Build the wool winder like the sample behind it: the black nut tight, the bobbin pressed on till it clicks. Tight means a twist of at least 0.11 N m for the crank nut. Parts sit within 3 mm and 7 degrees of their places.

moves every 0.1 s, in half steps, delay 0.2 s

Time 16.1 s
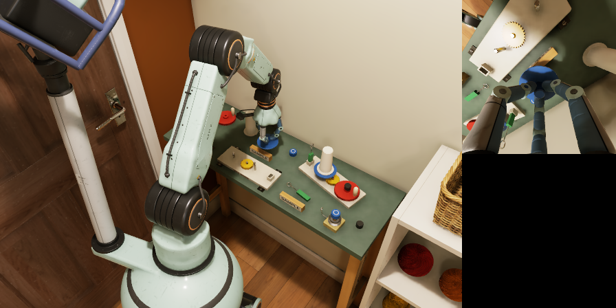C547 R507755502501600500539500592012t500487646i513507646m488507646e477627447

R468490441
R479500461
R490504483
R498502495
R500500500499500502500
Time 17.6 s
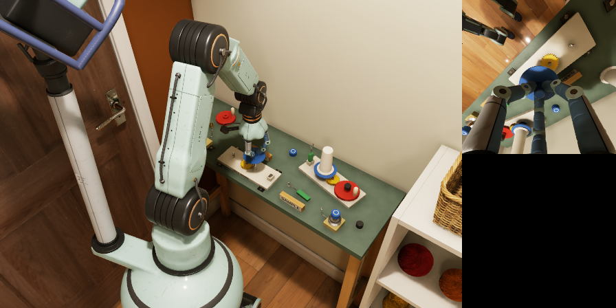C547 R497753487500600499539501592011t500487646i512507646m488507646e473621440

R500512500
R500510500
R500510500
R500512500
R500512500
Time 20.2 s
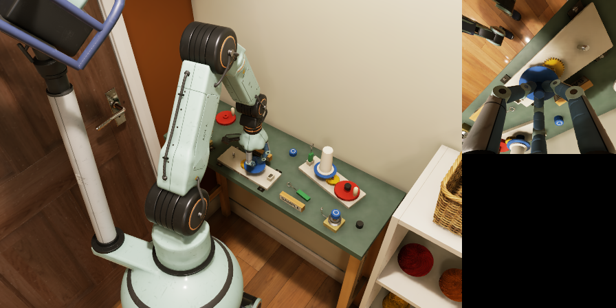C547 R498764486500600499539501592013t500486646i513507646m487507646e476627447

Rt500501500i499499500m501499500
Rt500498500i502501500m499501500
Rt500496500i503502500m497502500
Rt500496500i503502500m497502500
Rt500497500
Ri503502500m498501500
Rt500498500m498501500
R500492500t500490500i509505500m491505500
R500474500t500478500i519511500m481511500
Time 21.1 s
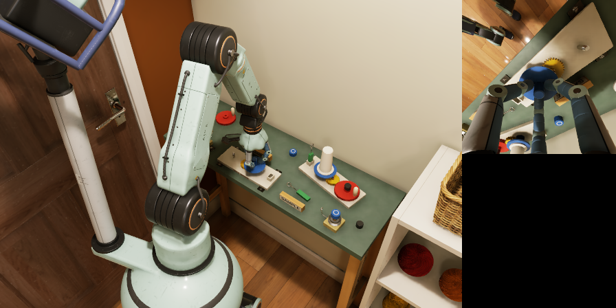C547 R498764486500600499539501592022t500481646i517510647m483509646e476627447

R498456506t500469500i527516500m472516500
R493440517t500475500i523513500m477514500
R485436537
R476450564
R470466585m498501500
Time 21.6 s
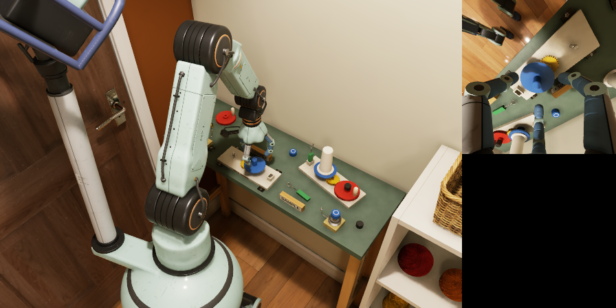C547 R496753489500600500539500592086t500448647i544525647m456525647e472622441

R466480594
R465490596
R465498596
R466500594
R466500594
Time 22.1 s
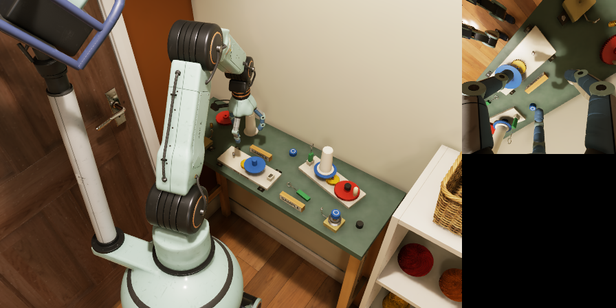C547 R488746513500600499539501592093t500445646i547527647m453527647e469628451

R465502596
R466506594
R465510596
R466518594503500499500
R470530585
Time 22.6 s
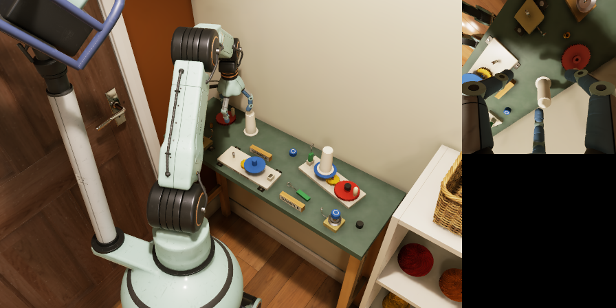C547 R478747539500600499539501592093t500445646i548527647m453527647e466642467

R475542572
R481550553
R490548530
R495536511
R499516502
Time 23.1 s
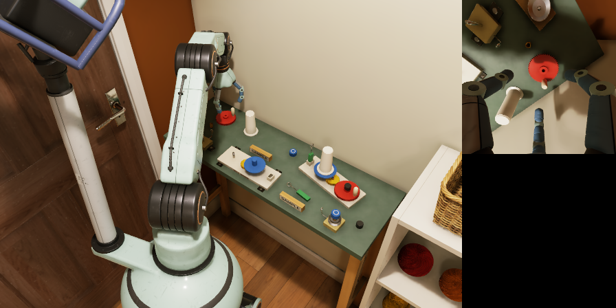C547 R471757558500600499539501592093t500445646i548527647m453527647e463661480

hold
R500500500
hold
hold
R501520498
R499540497
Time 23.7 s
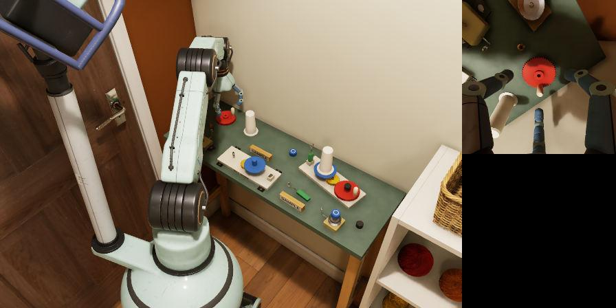C547 R471760559500600500539500592093t500445646i548527647m453527647e463662480

R499554497
R498556499
R501548498
R500530500
R500520500
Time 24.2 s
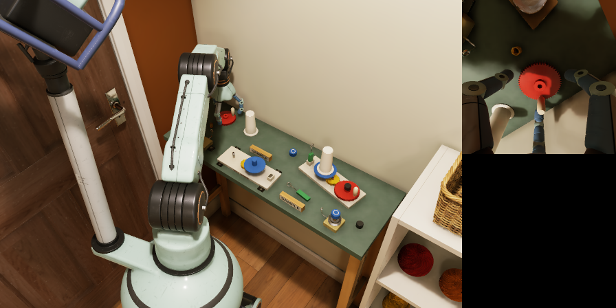C547 R470773558500600499539500592093t500445646i548527647m453527647e463668483

R500516500
hold
hold
hold
Rt500512500i489494500m510494500
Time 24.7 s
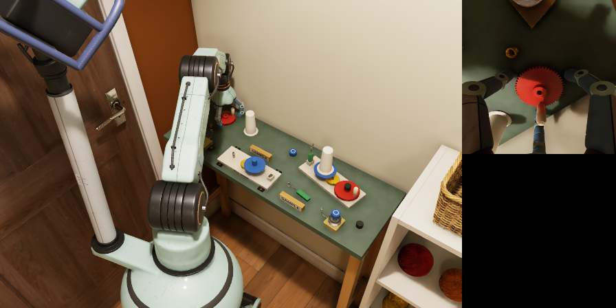C547 R470775558500600501539499592093t500445646i548527646m453528647e463670483

hold
Rt500512500m510494500
Rt500510500i489494500m510494500
Rt500502500i496498500m503498500
Rt500508498i487493498m511493498
Rt500515496i479488495m520489495
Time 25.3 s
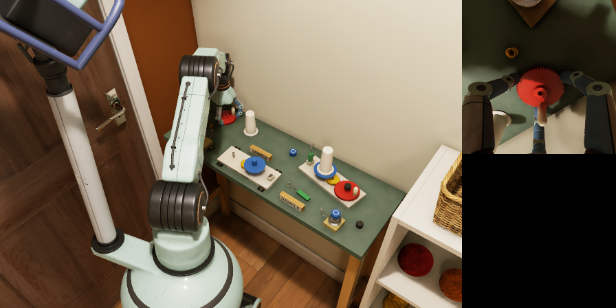C547 R470775559500600501539499592072t500458646i540523646m462522646e463670483

Rt500518495i476486493m523487493
R499496497i476486494
R499476497i477486494m522488494
R501448492
R505426478
R507420457
R509430435
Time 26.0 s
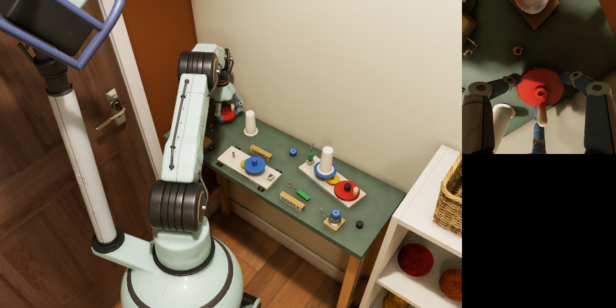C547 R471766556500600500539500592071t500458646i540523646m462522646e463662480

R512448417
R515466405
R517482399
R516492396
R516500396
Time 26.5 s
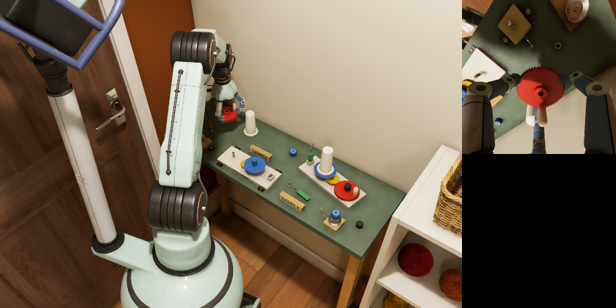C547 R474753534500600500539500592071t500458646i540523646m462522646e465639464

R516508398
R515516405
R513526415
R509534437
R506536464
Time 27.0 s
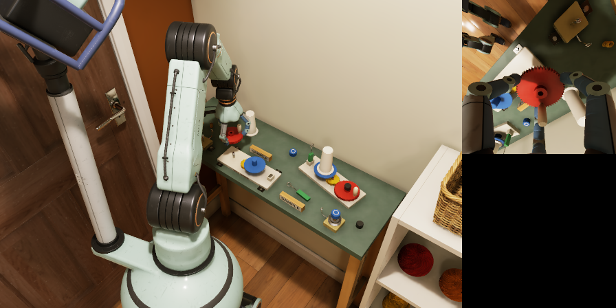C547 R479757507500600500539500592071t500458646i540523646m462522646e467628452

R502528484
R500514494
hold
hold
Ri478485494m523489494
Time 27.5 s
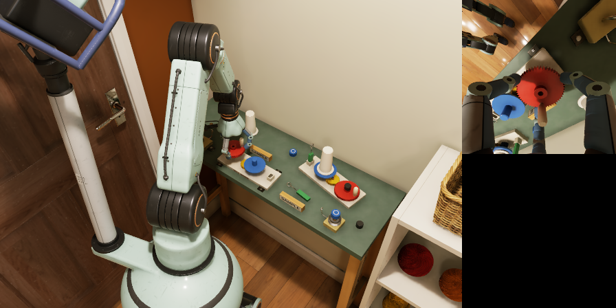C547 R479762502500600500539500592071t500458646i540523646m462522646e468629453

hold
hold
hold
R497502501503498499500
R497506501
R498510499503500499500
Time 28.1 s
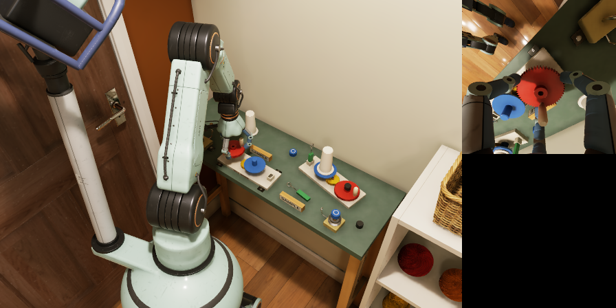C547 R479762502501600500539500592071t500458646i541522646m463523646e468629453

R500512500
R500512500
R500510500
R500510500
R500512500i476487494m521488494
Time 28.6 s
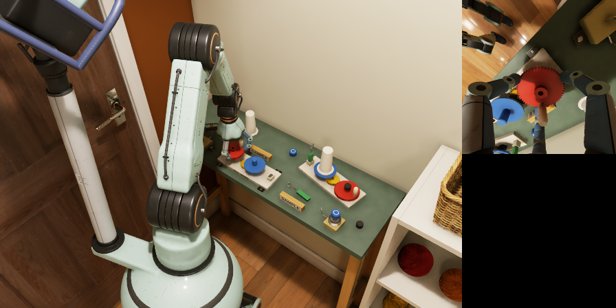C547 R479765502501600501539498592071t500458646i541522646m463523646e468630454

R500514500
R500510500
R500510500
R500514500
R500500500
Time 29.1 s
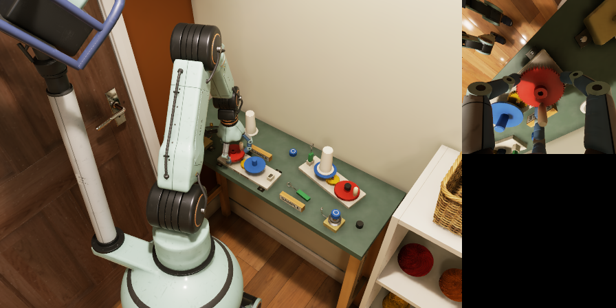C547 R479768502501600502539498592071t500458646i540522646m463522646e468631456

hold
hold
hold
hold
hold
hold
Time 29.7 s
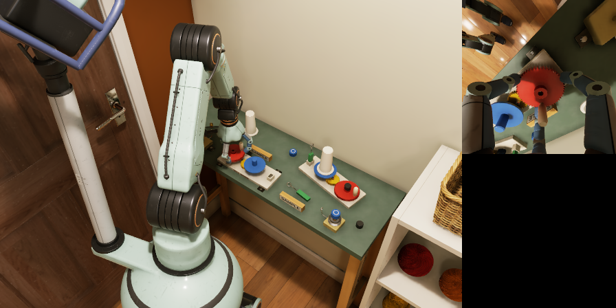C547 R479768502501600502539498592071t500458646i540522646m463522646e468631456

R500506500
R500510500
R500512500
R500516500
R500520500
R500500500
R501486503
hold
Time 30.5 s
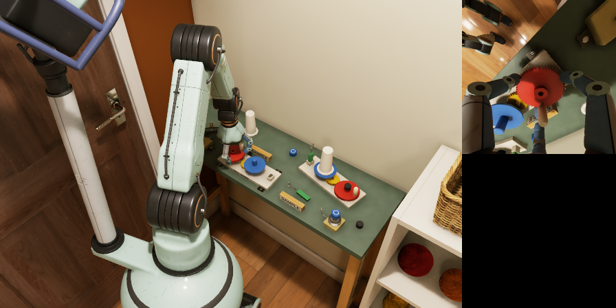C547 R479770501501600501539498592071t500458646i540522646m463522646e468632456

hold
hold
hold
hold
hold
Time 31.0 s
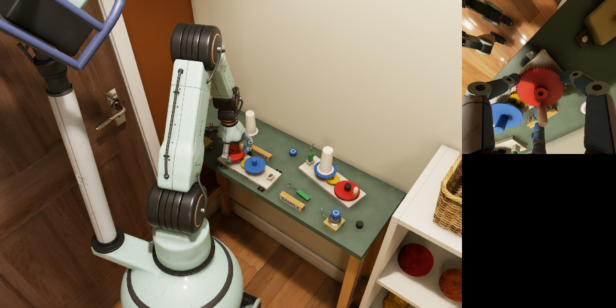C547 R479768502501600501539498592071t500458646i540522646m463522646e468631456

R498500499
R498506499
R500510500
R500512500
R500510500
R500510500
R500510500
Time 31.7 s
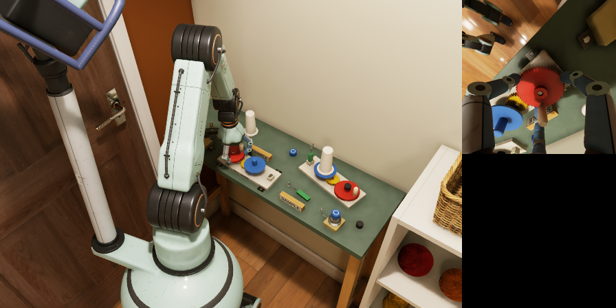C547 R479770502501600501539498592071t500458646i540522646m463522646e469633457

R500510500
R500508500
R500506500
R500510500
R500512500
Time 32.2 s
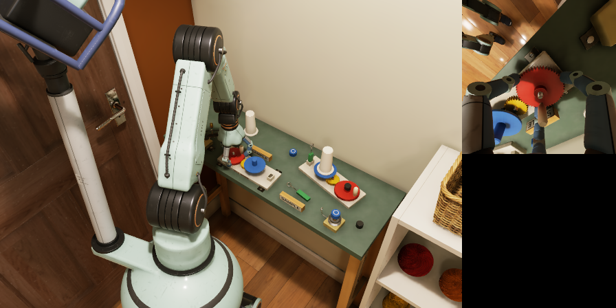C547 R479772502501600502539498592071t500458646i540522646m463522646e469634458

R500500500
hold
hold
hold
hold
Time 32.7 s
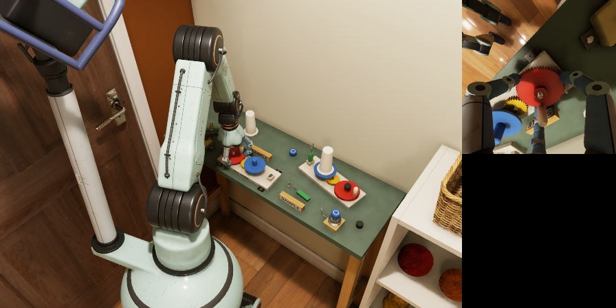C547 R479772502501600502539498592071t500458646i540522646m462522646e469634458

hold
Rt500511498i485491497m514492497
Rt500503500i496498500m503498500
Rt500499500i501501500m499501500
Rt500497500i503502500m498502500
Rt500496500i504502500m497502500
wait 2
Ri501500500
